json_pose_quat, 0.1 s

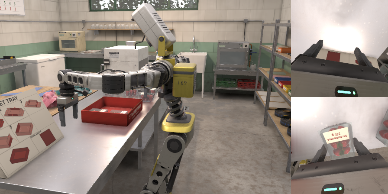R 288 -525 51, 0 0 -100, 4 -100 0, 81. L 420 399 152, 0 0 -100, 0 100 0, 101. Base. Camera -241 1460 586, 25 -93 -26, -96 -26 0
{"right": {"position": [0.288, -0.525, 0.051], "rotation": [0.001, -1.000, -0.019, 0.000], "gripper": 0.081}, "left": {"position": [0.420, 0.399, 0.152], "rotation": [0.000, 0.000, -1.000, 0.000], "gripper": 0.101}, "base": [0.000, 0.000, 0.000]}

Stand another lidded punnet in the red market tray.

{"right": {"position": [0.288, -0.525, 0.050], "gripper": 0.079}}
